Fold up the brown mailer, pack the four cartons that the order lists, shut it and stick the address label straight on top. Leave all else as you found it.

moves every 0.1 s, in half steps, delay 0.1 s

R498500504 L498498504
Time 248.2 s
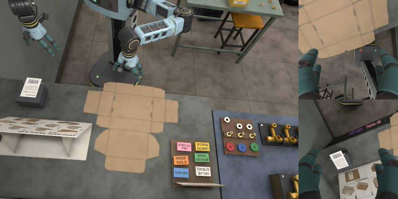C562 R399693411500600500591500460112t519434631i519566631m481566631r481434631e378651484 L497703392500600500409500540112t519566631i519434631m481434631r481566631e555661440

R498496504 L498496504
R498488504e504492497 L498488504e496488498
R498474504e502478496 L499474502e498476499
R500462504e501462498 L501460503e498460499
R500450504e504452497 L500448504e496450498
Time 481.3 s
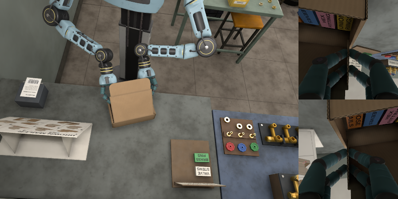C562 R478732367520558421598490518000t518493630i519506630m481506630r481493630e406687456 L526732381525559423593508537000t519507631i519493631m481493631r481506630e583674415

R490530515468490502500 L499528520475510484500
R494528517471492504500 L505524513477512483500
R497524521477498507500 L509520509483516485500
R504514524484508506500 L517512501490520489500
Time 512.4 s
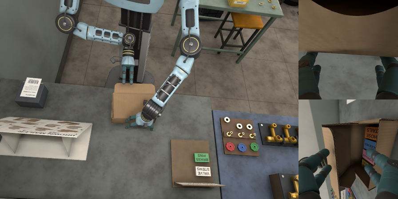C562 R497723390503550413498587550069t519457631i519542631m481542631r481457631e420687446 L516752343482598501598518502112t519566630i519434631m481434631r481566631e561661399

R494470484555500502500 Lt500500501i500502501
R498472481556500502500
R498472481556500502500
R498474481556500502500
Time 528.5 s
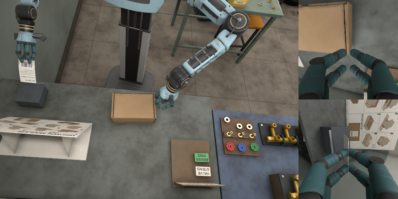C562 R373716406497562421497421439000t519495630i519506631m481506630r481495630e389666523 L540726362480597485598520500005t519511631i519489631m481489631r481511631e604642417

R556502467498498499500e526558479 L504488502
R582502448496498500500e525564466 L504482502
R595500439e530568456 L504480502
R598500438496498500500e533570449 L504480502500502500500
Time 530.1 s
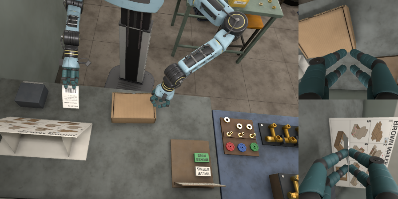C562 R435717374499558418499418442000t519495630i519506631m481506630r481495630e423701493 L535719361486599492596512476005t519511631i519489631m481489631r481511631e598639411

R614496499 L479500499502520492500
R614494503503498499500 L479500499501520494500
R615494506503498499500 L478500500501520494500
R615494506505496498500 L479500501501520494500
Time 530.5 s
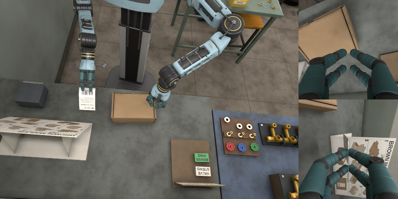C562 R455717374500559419500419441000t519495630i519506631m481506630r481495630e436703490 L531719361489599494593508465005t519511631i519489631m481489631r481511631e594640407

R616494507 L478502500501520494500
R614494508504496500500e559500475 L479502499501520494500
R614496508504498500500e554498475 L478502500502520492500
R613496509e548496470 L478500500502520492500
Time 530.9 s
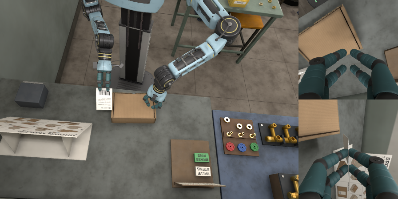C562 R477716375501561421501421439000t519495630i519506631m481506630r481495630e447703486 L527720360493600497588505452005t519511631i519489631m481489631r481511631e590640404

R614496508503498499500e530494456 L478500500502520492500
R611504509496496498500t500507497r500511495e507496452 L478500500501520494500
R604516510487496498500e491496454 L478500500501520494500
R576538512470498499500e480502482 L476500500501520494500
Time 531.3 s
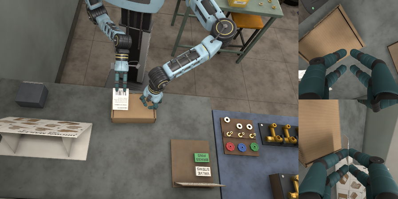C562 R497717375502560420502420440000t519494630i519506631m481506630r481494630e451702479 L524720360497600498582502442005t519511631i519489631m481489631r481511631e586640402

R544558514454500498500e477504516 L478500500502520492500
R520556514457498497500e478506527 L482500500501516494500
R509536513
hold
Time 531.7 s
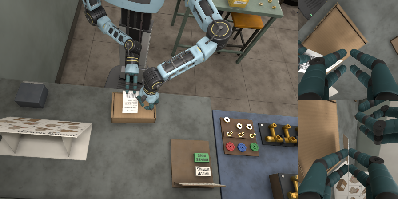C562 R503724377502541409501409459000t519494630i519506631m481506630r481494630e448702482 L521720360500600499576499435005t519511631i519489631m481489631r481511631e581641400

hold
hold
hold
hold
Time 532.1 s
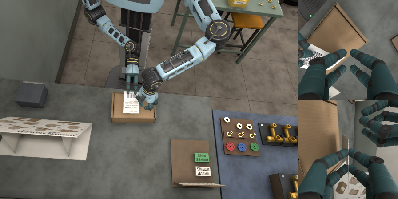C562 R503725377503540408501408460000t519494630i519506631m481506630r481494630e447702482 L521721359500600499576499435005t519511631i519489631m481489631r481511631e581641400

hold
R496498505 L496498505
hold
hold
R496500503
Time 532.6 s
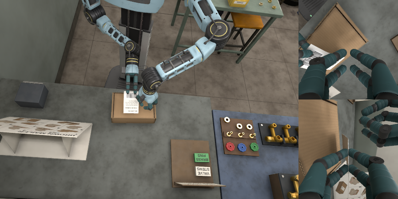C562 R503725377503540408501408460000t519494630i519506631m481506630r481494630e447703483 L521721360500600499576499435005t519511631i519489631m481489631r481511631e581641400

hold
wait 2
R499510502 L477506502
R499520502 L457516502e460508486
R498530504 L440522500e445510481
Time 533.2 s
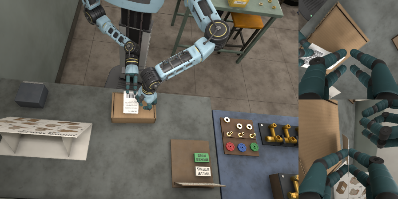C562 R503727377503540408501408460000t519494630i519506631m481506630r481494630e447702482 L518722360500600499576499434005t519511631i519489631m481489631r481511631e579641399

R498532504 L436526499
R499534506 L438530499
R500532509 L443534499
R499532511 L453544500
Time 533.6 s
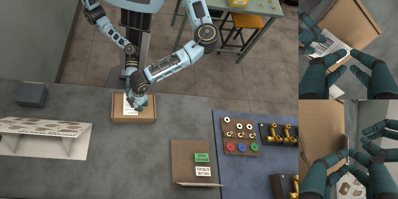C562 R502732378503540408501408460000t519494630i519506631m481506630r481494630e447703482 L508727359501600499576499435005t519511631i519489631m481489631r481511631e569644396

R499532511502500501500 L466554502
R498530508504500500500 L479560501
R500526504506500501500 L490562502
R498516504 L496552503
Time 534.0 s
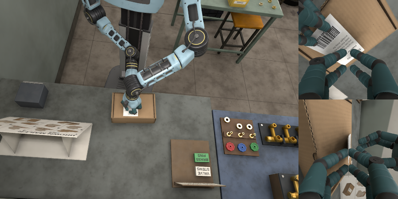C562 R502738379503542409501409458000t519494630i519506631m481506630r481494630e447703483 L503737359501600500576499435005t519511631i519489631m481489631r481511631e562650396

L499538502
L501526503
R499500502503500499500 L499520502
R500498500507500499500 L499516502
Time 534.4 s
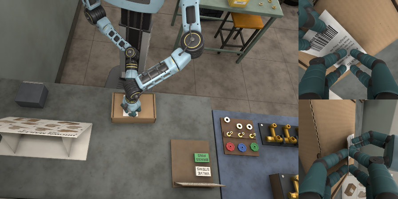C562 R502739379503543410502410457000t519494630i519506631m481506630r481494630e448703482 L503742359500600499576499434004t519511631i519490631m481489631r481511631e561653396

R499494497513500500500
R501492494520500501500 L501510503i500497501
R501492494521500501500
R500494496517500501500 L502508501500502500500i500496502
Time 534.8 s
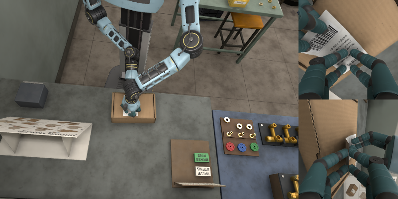C562 R502738378503553415502415447000t519494630i519506631m481506630r481494630e449702481 L503743359500600499576499435003t519511631i519491630m481489631r481511631e560654397

Li500496502
L501508503i500495503
Lr500500501
Li500495503
